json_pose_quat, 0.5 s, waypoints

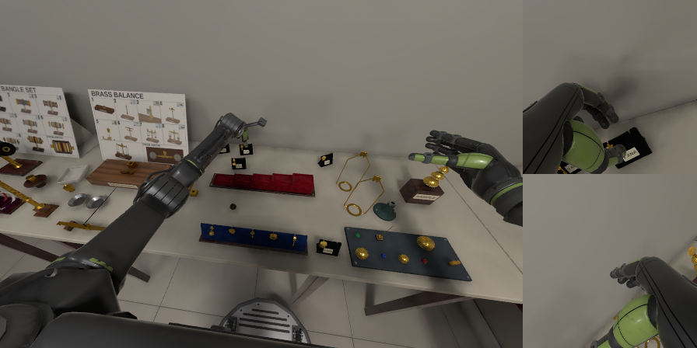R 451 -322 310, 68 70 -20, 72 -70 1, 96, tips 15 -12 123, 21 106 124, 4 106 125, -13 107 122, -28 104 102. L 742 151 73, 22 -10 -97, -95 -24 -19, 29, tips 15 -25 125, 24 -69 125, 6 -69 125, -10 -40 66, -21 -39 60. Base. Camera 102 7 551, 68 8 -73, 11 -99 0
{"right": {"position": [0.451, -0.322, 0.310], "rotation": [0.244, -0.713, -0.303, -0.583], "gripper": 0.096, "thumb": [0.015, -0.012, 0.123], "index": [0.021, 0.106, 0.124], "middle": [0.004, 0.106, 0.125], "ring": [-0.013, 0.107, 0.122], "little": [-0.028, 0.104, 0.102]}, "left": {"position": [0.742, 0.151, 0.073], "rotation": [0.031, -0.778, 0.616, -0.117], "gripper": 0.029, "thumb": [0.015, -0.025, 0.125], "index": [0.024, -0.069, 0.125], "middle": [0.006, -0.069, 0.125], "ring": [-0.010, -0.040, 0.066], "little": [-0.021, -0.039, 0.060]}, "base": [0.000, 0.000, 0.000]}

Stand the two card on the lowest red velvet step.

{"right": {"rotation": [0.245, -0.711, -0.307, -0.583]}, "left": {"position": [0.742, 0.151, 0.035], "rotation": [0.031, -0.776, 0.619, -0.118], "thumb": [0.015, -0.025, 0.124], "middle": [0.007, -0.069, 0.125], "ring": [-0.010, -0.041, 0.065]}}
